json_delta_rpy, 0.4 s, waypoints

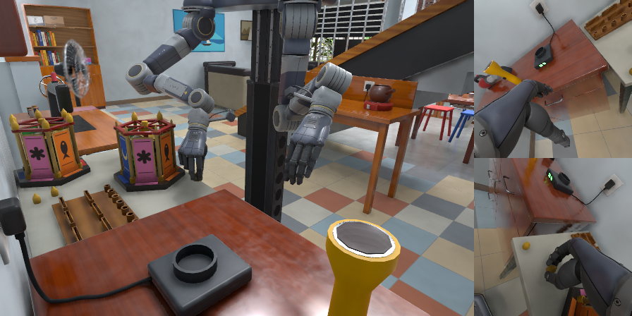R 387 62 799, 0 0 -100, 88 47 0, 12, tips 15 32 124, 23 57 125, 7 62 126, -10 41 61, -21 40 55. L 350 380 893, 0 0 -100, -100 0 0, 96, tips 15 12 123, 21 -106 124, 4 -106 125, -13 -107 122, -28 -104 102. Base. Camera 969 647 1181, -74 -56 -37, -60 80 1

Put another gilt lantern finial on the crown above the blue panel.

{"right": {"position": {"x": 38.3, "y": -29.6, "z": 76.8}, "rotation": {"roll": 0.1, "pitch": 0.1, "yaw": -14.3}, "grip": 0.00, "thumb": {"thumb_x": 0.0, "thumb_y": 6.0, "thumb_z": -1.0}, "index": {"index_x": 0.1, "index_y": -1.7, "index_z": 0.0}, "middle": {"middle_x": -0.1, "middle_y": -3.9, "middle_z": -1.7}, "ring": {"ring_x": -1.0, "ring_y": 1.1, "ring_z": -1.1}, "little": {"little_x": 0.0, "little_y": 0.0, "little_z": -1.0}}, "base": {"forward": -0.1, "left": 0.2, "turn_left": 0.0}}
